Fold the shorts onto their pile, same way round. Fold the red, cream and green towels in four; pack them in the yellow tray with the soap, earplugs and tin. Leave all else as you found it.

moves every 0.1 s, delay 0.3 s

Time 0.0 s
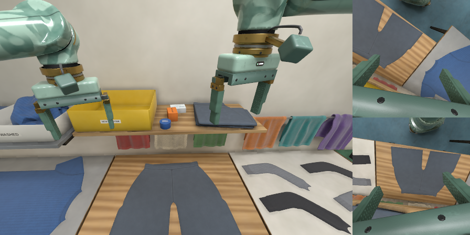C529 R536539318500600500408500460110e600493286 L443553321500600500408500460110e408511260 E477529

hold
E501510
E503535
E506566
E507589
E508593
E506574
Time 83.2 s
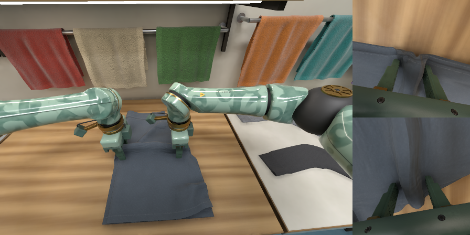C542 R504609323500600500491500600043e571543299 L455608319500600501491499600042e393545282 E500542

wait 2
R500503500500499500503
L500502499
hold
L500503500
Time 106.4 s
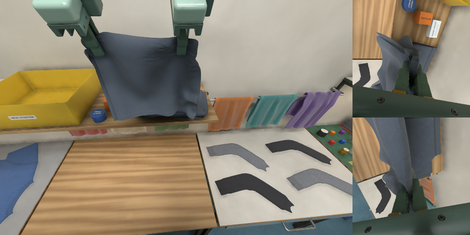C542 R505527337496589546492454588007e574489285 L457527333496589546492454588009e397498276 E500542

hold
hold
hold
hold
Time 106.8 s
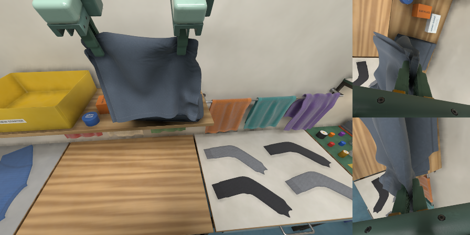C542 R505527337496589546492454588007e574489286 L457527333496589546492454588009e397498276 E500542

hold
hold
hold
hold
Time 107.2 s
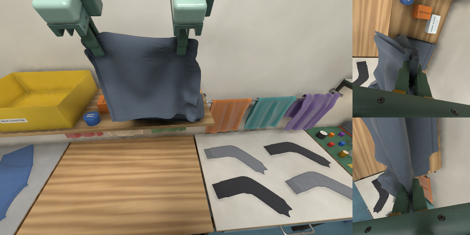C542 R505527337496589546492454588007e574489285 L457527333496589546492453588009e397498276 E500542

hold
hold
hold
hold
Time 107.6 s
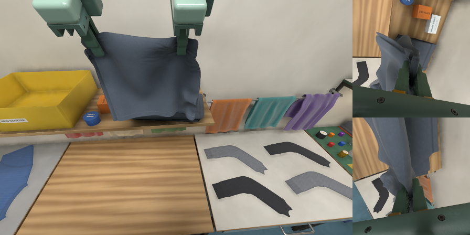C542 R505527337496589546492453588007e574489286 L457527333496588546492453588009e398498276 E500542

hold
hold
hold
hold
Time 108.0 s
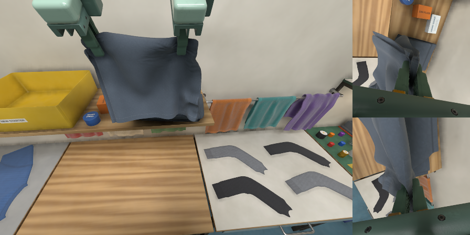C542 R505527337496589546492453588007e574489286 L457527333496589546492453588009e398498276 E500542

hold
hold
hold
hold
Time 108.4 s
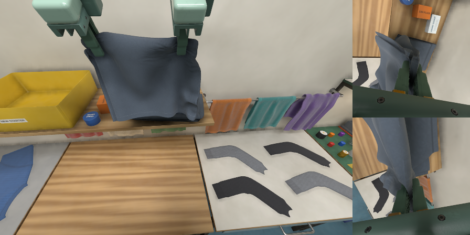C542 R505527337496589546492454588007e574489286 L457527333496589546492453588009e398498276 E500542

hold
hold
hold
hold
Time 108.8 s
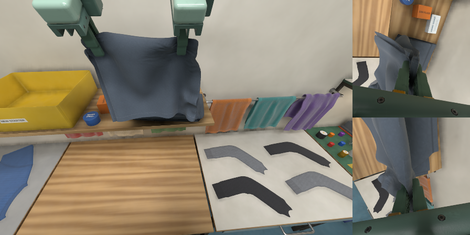C542 R505527337496589546492454588007e574489286 L457527333496589546492453588009e398498276 E500542

hold
hold
hold
hold
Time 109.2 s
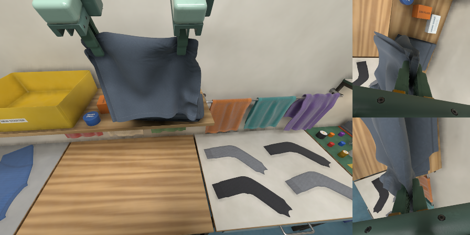C542 R505527337496589546492453588007e574489286 L457527333496588546492453588009e398498276 E500542

hold
hold
hold
hold
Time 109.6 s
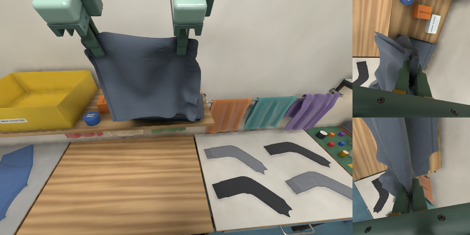C542 R505527337496589546492453588007e574489286 L457527333496589546492453588009e398498276 E500542

hold
hold
hold
hold
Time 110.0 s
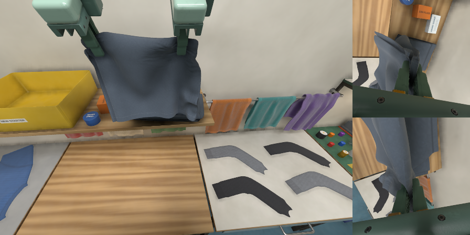C542 R505527337496589546492453588007e574489286 L457527333496589546492453588009e398498276 E500542

hold
hold
hold
R501499503501500500500 L501499503501500500500
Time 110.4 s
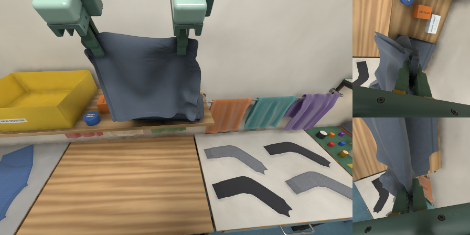C542 R505527337496589546492453588007e574489286 L457527333496589546492453588009e398498276 E500542

R503499507503500500500 L503499508502500500500
R504499513504501500500 L505499515504501500500
R506498518505501501500 L506498520506501500500
R506498522506501501500 L507498524506501500500
R507498524507501501500 L507498526507501501500
R507498526508501500500 L507499528508501501500
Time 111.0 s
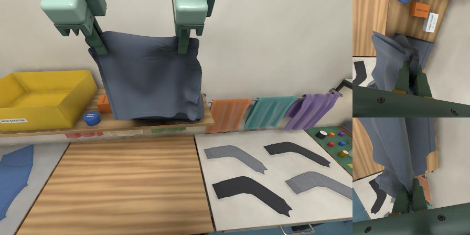C542 R506527342496587550493450586007e574490286 L458527338496587550493450586009e400500279 E500542

R506497526508501500500 L507498528508502500500
R505497526508501501500 L506498528508502500500
R504498526508501501500 L505498528508501500500
R504498527508501501500 L505498528508501500500
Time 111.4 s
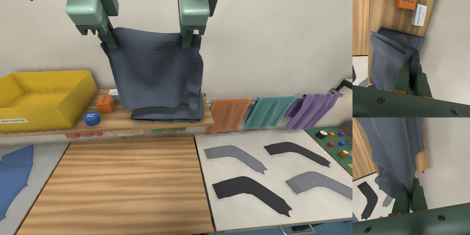C542 R509526352496581558495442581007e575492288 L461526350496582558494442581009e404503284 E500542

R503497526508501501500 L504497528508501501500
R501498526507501501500 L502498527508501501500
R500497526508501500500 L501498527508501500500
R500498526508501500500 L501498527508501500500
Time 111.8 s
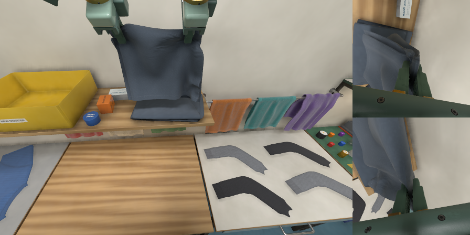C542 R511526364497575566496434575007e574495291 L463526362497575566496434575009e408507289 E500542

R500499526508500501500 L500499527508501500500
R500500527508500501500 L500500527508500500500
R500501527508500500500 L500500528508500500500
R499501527507500500500 L500501528508500500500
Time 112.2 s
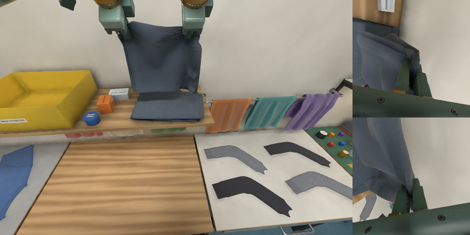C542 R512525376497568574498426568007e571499294 L464526374497568573498427568009e411511293 E500542

R498502527508500501500 L500502527508500500500
R498503527508500501500 L499503527508500500500
R499503527508500501500 L499504527508500500500
R499503527508500501500 L499504527508500500500
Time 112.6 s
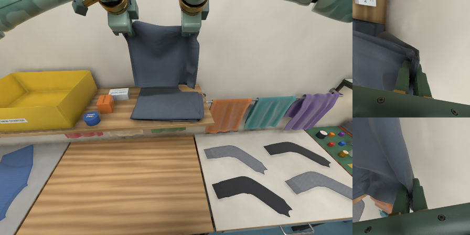C542 R512526388497560580498420560007e567504297 L463526386497560580498420560008e414516297 E500542

R497504527508500501500 L499504526508500500500
R497503525507500500500 L499504524507500500500
R498503522506500500500 L498503521507500500500
R498502516505500500500 L499502516505500500500
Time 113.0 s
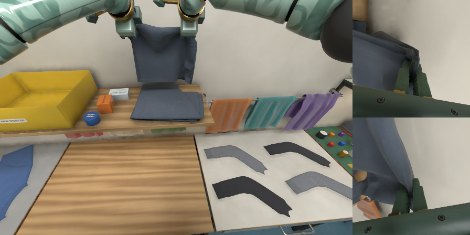C542 R511529400497551586499414551007e561511300 L463529398497552586498414552008e419520300 E500542

R499501511504500501500 L499501510504500500500
L500499504
R500499500 L500499500
hold
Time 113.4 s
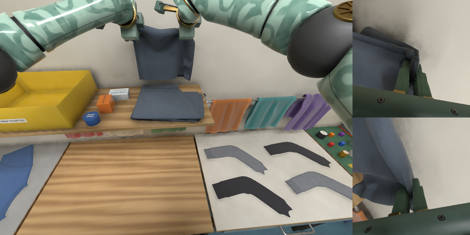C542 R510530408497545589498411545007e555516302 L462530407497545589498411545008e422523301 E500542

R500499499501500500500
hold
hold
hold
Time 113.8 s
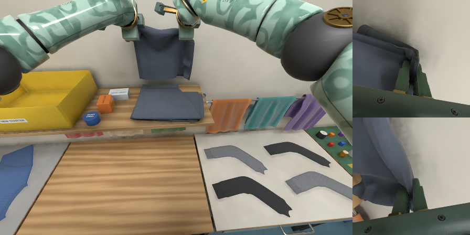C542 R510531409497544590499410544007e555516302 L462530408497544590498410544008e422524302 E500542

hold
R500498499 L501498498
hold
hold
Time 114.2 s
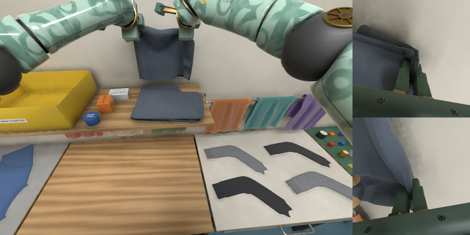C542 R510531409497544590499410544007e555516302 L462531408497544590498410544008e422524302 E500542

L500498499
hold
hold
hold
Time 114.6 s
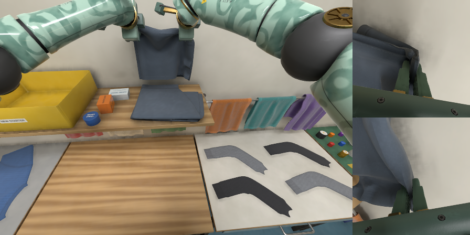C542 R510531409497544590499410544007e555516302 L462530407497544590498410544008e422523302 E500542

hold
hold
hold
hold
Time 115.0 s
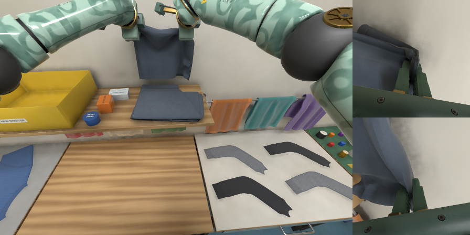C542 R510530409497544590499410544007e555516302 L462530407497544590498410544008e422523302 E500542

hold
hold
hold
hold
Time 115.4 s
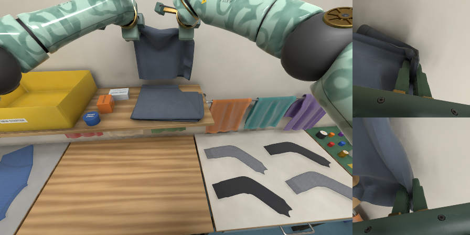C542 R510530409497544590499410544007e555516302 L462530407497544590498410544008e422523302 E500542

hold
hold
hold
hold
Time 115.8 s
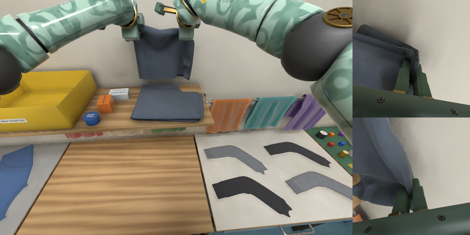C542 R510531409497544590499410544007e555516302 L462530407497544590498410544008e422523302 E500542

hold
hold
hold
R500502499 L500502499
